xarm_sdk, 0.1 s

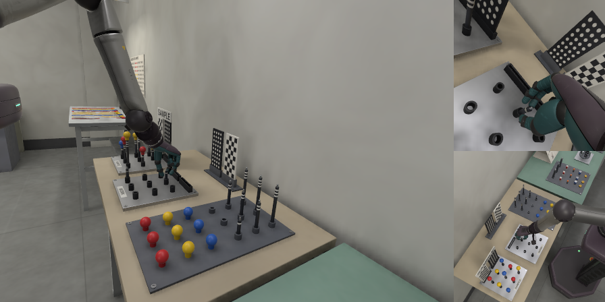R 501 261 881, 0 0 -100, 87 49 0, 19, tips 15 30 125, 24 64 126, 6 64 125, -10 40 66, -21 39 59. Base. Camera 369 -553 1208, 40 87 -27, 91 -40 8
arm.set_servo_cartesian([500.9, 261.4, 880.9, 180.0, 0.0, 119.1])
arm.set_gripper_position(165)
arm.move_thumb(15.0, 30.2, 124.7)
arm.move_index(23.7, 63.8, 125.7)
arm.move_middle(6.1, 63.9, 125.5)
arm.move_ring(-9.6, 40.0, 65.6)
arm.move_little(-21.4, 39.0, 59.1)
base.move(0.0, 0.0, 0.0)

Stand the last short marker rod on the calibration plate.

arm.set_servo_cartesian([501.1, 261.2, 887.6, 180.0, 0.0, 119.1])
arm.set_gripper_position(163)
arm.move_thumb(15.0, 30.3, 124.7)
arm.move_index(23.6, 63.7, 125.7)
arm.move_ring(-9.6, 39.8, 65.6)
arm.move_little(-21.2, 38.8, 59.1)
base.move(-0.1, -0.2, 0.0)
